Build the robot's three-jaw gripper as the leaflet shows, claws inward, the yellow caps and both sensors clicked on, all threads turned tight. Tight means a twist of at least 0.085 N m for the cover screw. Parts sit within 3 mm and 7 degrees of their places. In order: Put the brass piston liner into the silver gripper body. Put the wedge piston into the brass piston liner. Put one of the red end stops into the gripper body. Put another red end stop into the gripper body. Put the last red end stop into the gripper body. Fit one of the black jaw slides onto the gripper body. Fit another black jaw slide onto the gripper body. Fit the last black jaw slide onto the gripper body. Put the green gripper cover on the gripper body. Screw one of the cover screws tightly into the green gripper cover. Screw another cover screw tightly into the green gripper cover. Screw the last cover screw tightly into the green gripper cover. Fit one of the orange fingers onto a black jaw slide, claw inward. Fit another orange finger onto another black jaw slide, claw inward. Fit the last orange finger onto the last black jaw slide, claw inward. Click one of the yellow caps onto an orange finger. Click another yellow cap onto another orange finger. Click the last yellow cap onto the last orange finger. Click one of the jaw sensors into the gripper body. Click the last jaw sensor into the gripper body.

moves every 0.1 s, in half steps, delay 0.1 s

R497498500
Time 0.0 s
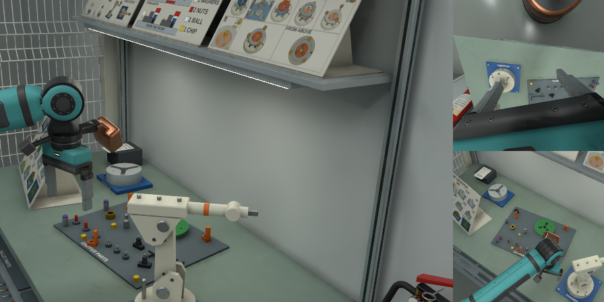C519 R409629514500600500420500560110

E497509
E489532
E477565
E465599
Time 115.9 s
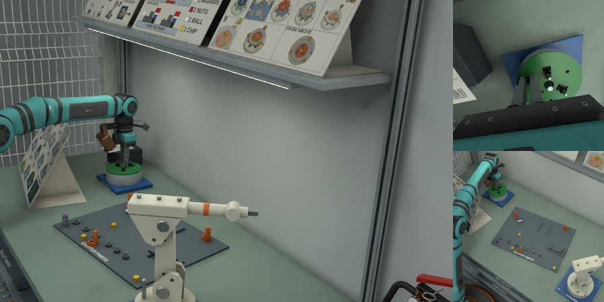C519 R405686728500600500539500408009

R499498497500640500500
R500496498500642500500
R500496498500642500500
R499496498500642500500
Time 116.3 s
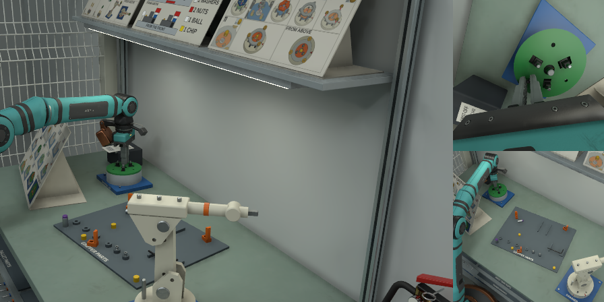C519 R405686728500600500461500408009

R499496498500640500500
R500496497500640500500
R500496497500640500500
R499496497498642499500
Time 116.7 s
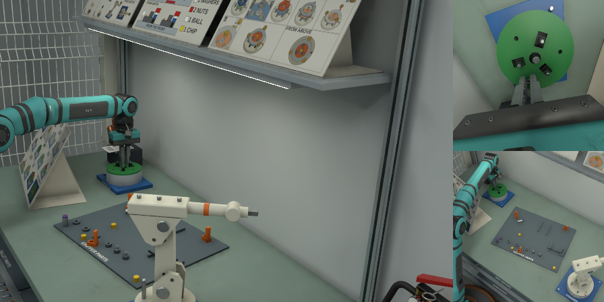C519 R405686728500600500406500465009

R501496498498642499500
R500496498498642498500
R500496498500640498500
R499496498499640498500
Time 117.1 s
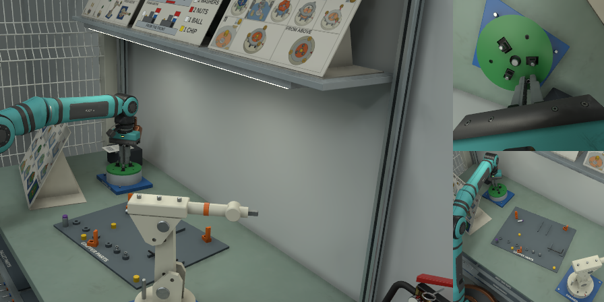C519 R405686728499600500410500544008

R501496497499640498500
R500496497499642499500
R500496497500642500500
R499496497501642498500
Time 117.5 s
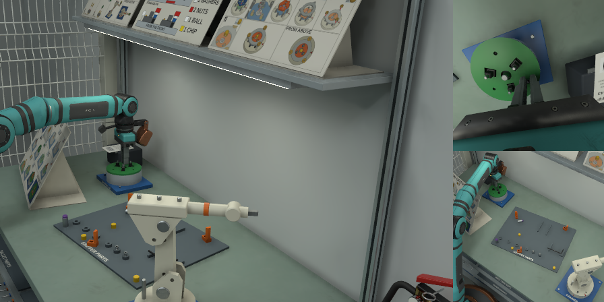C519 R405686728499600500470500595008

R500496498500640500500
R500496498498640500500
R500496498498642500500
R499496498497642499500
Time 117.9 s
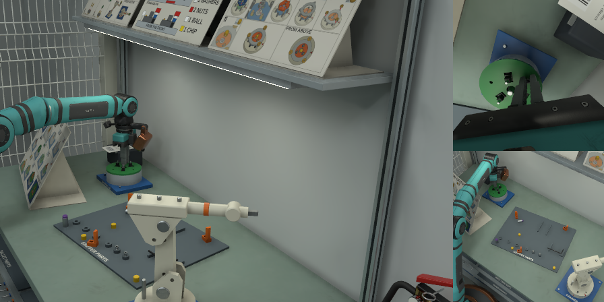C519 R405686728499600500549500587008

R500496497499642498500
R500496497500640500500
R499496497500640500500
R501496498500640500500
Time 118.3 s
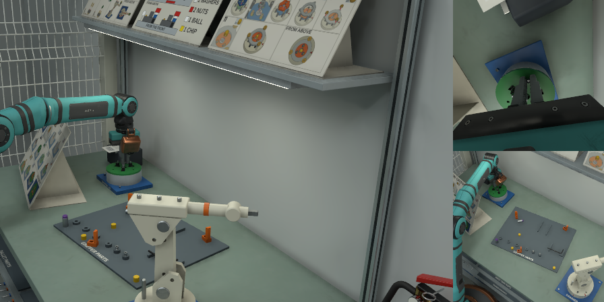C519 R405686728500600500597500524008

R500496498500622500500
R500496498500578500500
R500496498500538500500
hold
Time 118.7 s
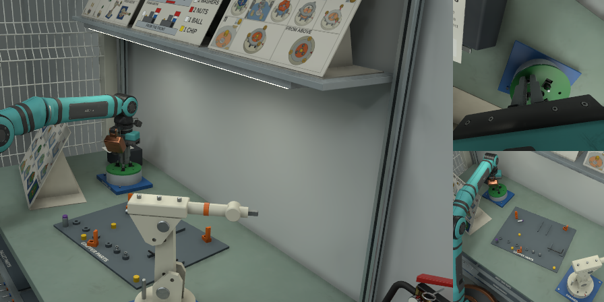C519 R405686728500600500593500463008

hold
hold
R499496498500454500510
R499496498500408500506
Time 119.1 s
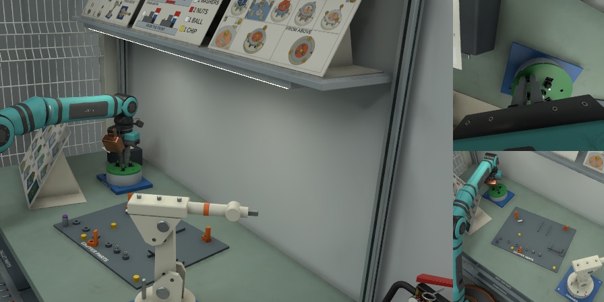C519 R405686728500600500592500461008

R499496498500374500500
R500498498500362500500
R500498498500360500500
R498498498500358500500
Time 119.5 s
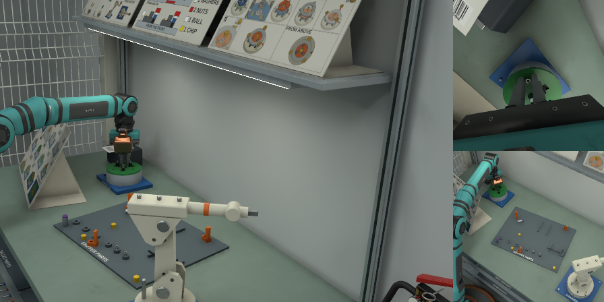C519 R405686728500600500596500528014

R498498499500360500500
R498498499500360500500
R499498499501360499500
R499496498502358499500
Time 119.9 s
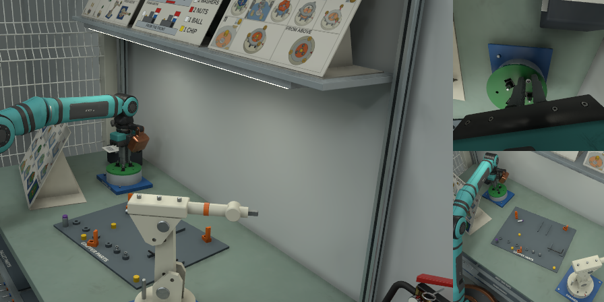C519 R405686728500600499546501589014

R499496498502358499500
R500498498500358500500
R500498498500360500500
R499498498500360500500
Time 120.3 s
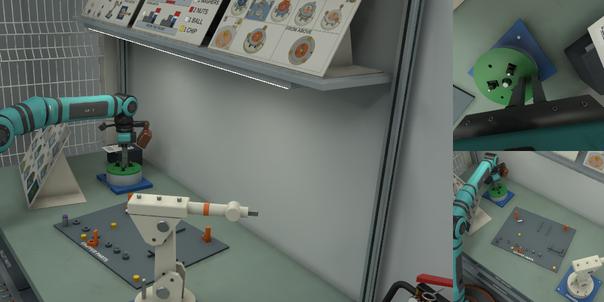C519 R405686728500600500466500594014

R498496499500360500500
R498496499500358500500
R499498498500358500500
R499498498501358502500
